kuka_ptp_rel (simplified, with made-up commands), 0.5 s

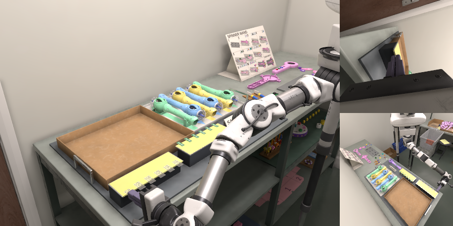R joints -26 88 -132 42 -131 100 31, 893 287 68, 68 -72 -17, 12 -12 98, 1. Torso joints 668. Base. Camera 780 923 663, 1 -89 -46, -100 -1 0

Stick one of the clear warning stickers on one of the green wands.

PTP_REL {A1 0.53, A2 0.76, A3 0.42, A4 0.93, A5 0.39, A6 0.01, A7 -0.21}
GRIP(0.4)
